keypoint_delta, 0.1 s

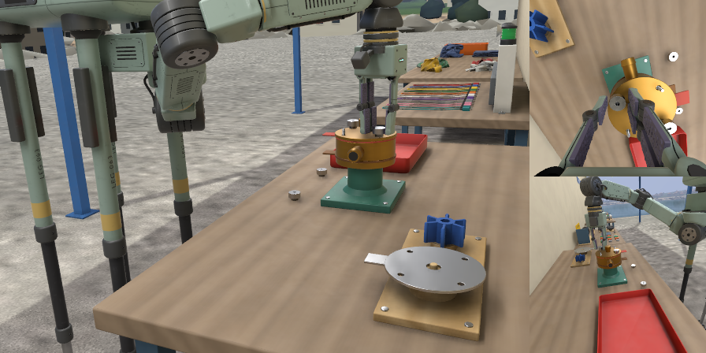R 213 187 942, 0 100 0, -74 0 67, 33. Base. Camera 350, -1 29 96, 100 5 0

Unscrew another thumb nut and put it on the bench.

R500499500492500510508500490 B500500500
